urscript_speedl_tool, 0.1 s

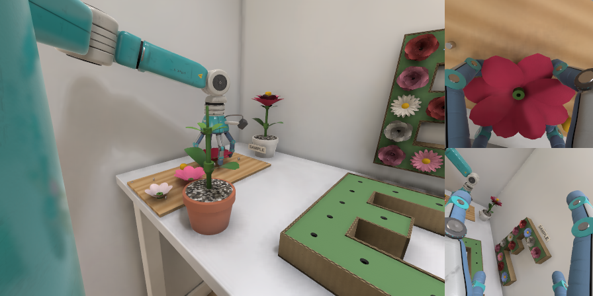R 402 -239 -4, -28 7 96, 96 7 28, 126, tips 0 -73 123, 72 0 123, 0 72 123, -72 0 123. L -24 199 565, -1 100 0, 36 1 -93, 87, tips 0 50 123, 49 0 123, 0 -50 123, -49 0 123. Base. Head 52 17. Camera 239, 0 30 96, 100 0 0

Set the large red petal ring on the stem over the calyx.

speedl(in_tool([0.000, 0.000, 0.000, 0.00, 0.00, 0.00]), a=5) # right
rq_move(0) # right
set_thumb([0.000, 0.000, 0.000]) # right
set_index([0.000, 0.000, 0.000]) # right
set_middle([0.000, 0.000, 0.000]) # right
set_ring([0.000, 0.000, 0.000]) # right
speedl(in_tool([-0.003, 0.002, -0.056, 0.00, 0.00, 0.00]), a=5) # left
rq_move(81) # left
set_thumb([0.000, 0.000, 0.000]) # left
set_index([0.000, 0.000, 0.000]) # left
set_middle([0.000, 0.000, 0.000]) # left
set_ring([0.000, 0.000, 0.000]) # left
set_base([0.000, 0.000, 0.00])
set_head([0.00, 0.00])
